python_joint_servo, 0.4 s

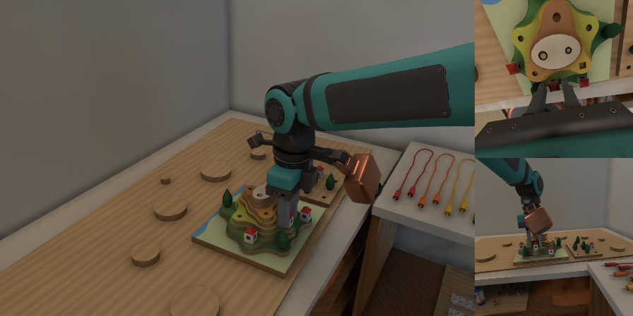R joints 1 0 113 0 67 152, 633 -11 39, 0 0 -100, 44 -90 0, 30. Camera 184 407 503, 73 -49 -49, -56 -83 -1
arm.servo_j([0.019, 0.001, 1.966, 0.003, 1.169, 2.661])
arm.gripper.move(0.030)

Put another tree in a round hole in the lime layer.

arm.servo_j([0.021, -0.005, 1.951, 0.004, 1.190, 2.650])
